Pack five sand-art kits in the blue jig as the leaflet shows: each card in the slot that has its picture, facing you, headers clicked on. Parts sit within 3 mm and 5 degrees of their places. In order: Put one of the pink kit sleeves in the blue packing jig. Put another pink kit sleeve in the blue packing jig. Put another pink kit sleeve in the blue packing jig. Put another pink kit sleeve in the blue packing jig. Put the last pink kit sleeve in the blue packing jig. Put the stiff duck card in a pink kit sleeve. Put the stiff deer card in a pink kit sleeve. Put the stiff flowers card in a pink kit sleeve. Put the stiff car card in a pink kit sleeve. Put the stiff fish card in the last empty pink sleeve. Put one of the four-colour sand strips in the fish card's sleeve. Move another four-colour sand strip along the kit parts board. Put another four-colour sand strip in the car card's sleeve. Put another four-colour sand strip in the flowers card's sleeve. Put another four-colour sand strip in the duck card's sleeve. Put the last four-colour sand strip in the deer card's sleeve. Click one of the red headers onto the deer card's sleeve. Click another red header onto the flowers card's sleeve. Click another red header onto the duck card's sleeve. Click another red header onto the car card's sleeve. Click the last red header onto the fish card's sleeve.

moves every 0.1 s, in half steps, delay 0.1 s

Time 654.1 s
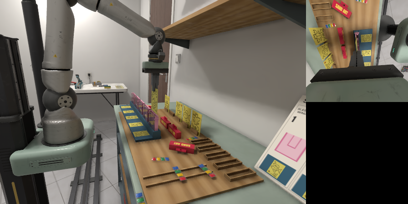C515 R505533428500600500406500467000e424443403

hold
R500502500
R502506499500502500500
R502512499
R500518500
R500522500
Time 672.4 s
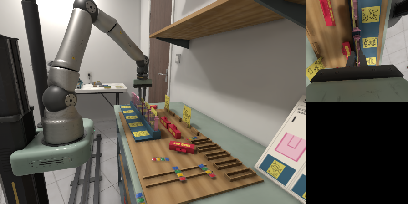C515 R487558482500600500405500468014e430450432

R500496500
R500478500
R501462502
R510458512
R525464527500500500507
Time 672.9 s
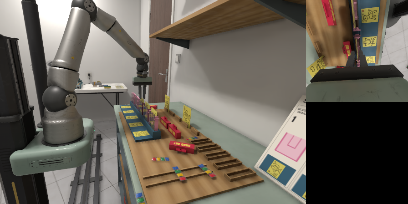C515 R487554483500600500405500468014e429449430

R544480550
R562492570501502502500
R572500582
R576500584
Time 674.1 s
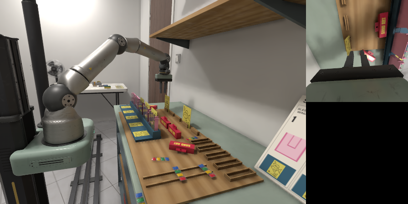C515 R521555521499600500405500469021e455481461

R500500500
hold
hold
hold
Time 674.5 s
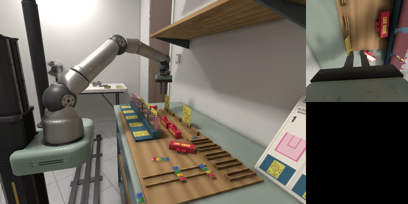C515 R521555521500600501405500469021e455480461

R520502506499500498500
R538506511
R541516512
R530524509
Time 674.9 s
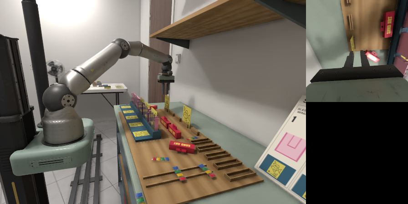C515 R526556523500600500405500469021e458485463

R518532505
R504532502
R498520501499500498500
hold
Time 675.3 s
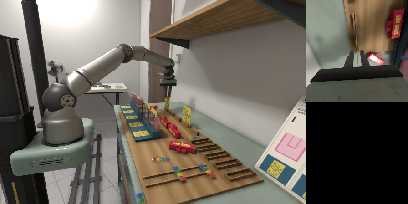C515 R529562524500600500405500469021e462491464

hold
R499498498500500500480
hold
R500500500
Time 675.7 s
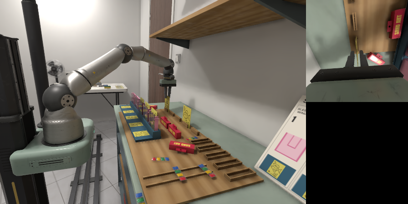C515 R529562524501600499405501469002e462491465

hold
hold
hold
R500480500
R500456500
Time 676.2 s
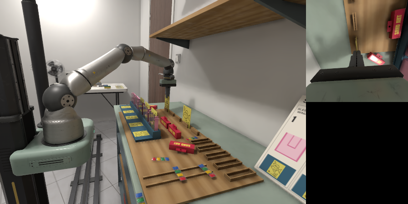C515 R529562524501600499405501469000e462491465

R496436498
R485430495
R461434487
R434444478
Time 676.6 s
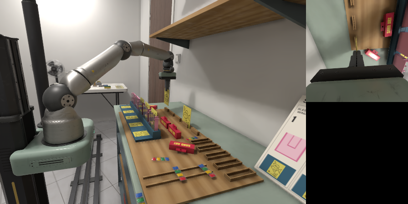C515 R527548523501600500405501469000e461487463

R411454472
R398462471501500497500
R393464471501500494500
R392462472501500494500
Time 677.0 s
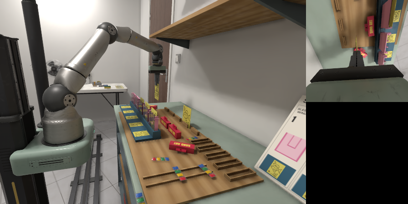C515 R506538517503600500405503469000e445468455

R396462472
R404464474498498501500
R422474479499498506500
R440486484497500509500
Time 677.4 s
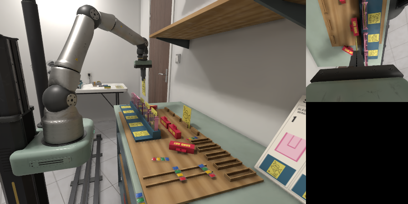C515 R484530511504600501405504469000e429454442

R463506491
R483522496498500504500
R496518498
hold
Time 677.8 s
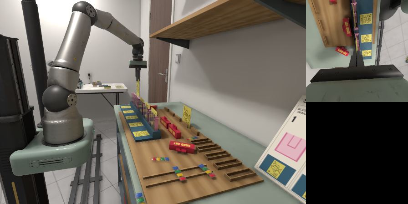C515 R477533509500600499405500469000e426452438

hold
R498502501500498500500
R498506501
R498512501
R500516500
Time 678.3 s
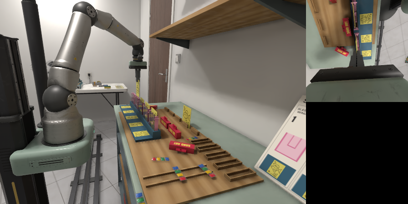C515 R477533509500600499405500468000e426452439

R500522500
R501528502502500499500
R501536502
R500546500
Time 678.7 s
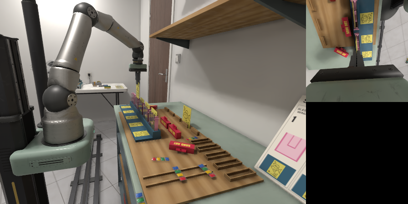C515 R477538510500600500405500468000e426453440

R500552500
R500554500
R500550500e500512522
R500546500
